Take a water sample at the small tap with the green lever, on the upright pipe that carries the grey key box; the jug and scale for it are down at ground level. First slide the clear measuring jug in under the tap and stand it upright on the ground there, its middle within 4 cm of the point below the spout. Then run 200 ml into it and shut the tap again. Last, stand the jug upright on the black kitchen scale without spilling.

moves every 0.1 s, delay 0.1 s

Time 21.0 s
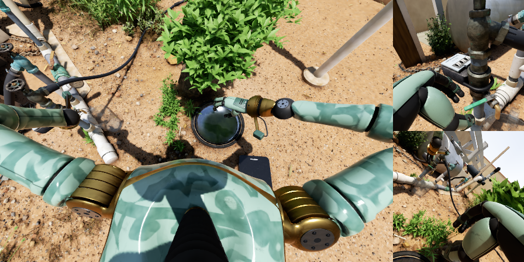C569 R524609309470594517419466548035t513516604i518563606m503563605e592548262 L368627312479582553593500537031t512483604i518439605m504439605e408548268

L496512508501499500500t500495500
L495514508i500504500m500504500
L496512508500499501500t500496500i500504500m500504500
L498507505500499501500i500504500m500504500
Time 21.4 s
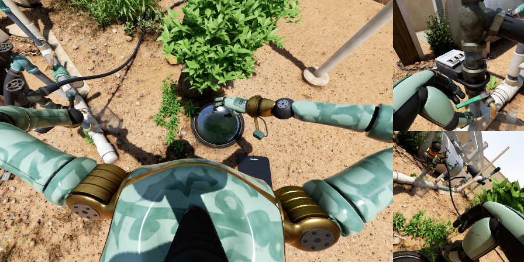C569 R524609309471594517419466548035t513516604i518563606m503563605e592548262 L366633316478582553592500539021t513478604i518443605m504444605e406555270

Lt500497500i500504500m500504500
Lt500497500i500505500m500505500
L500499499t500497500i500505500m500505500
Lt500497500i500505500m500505500
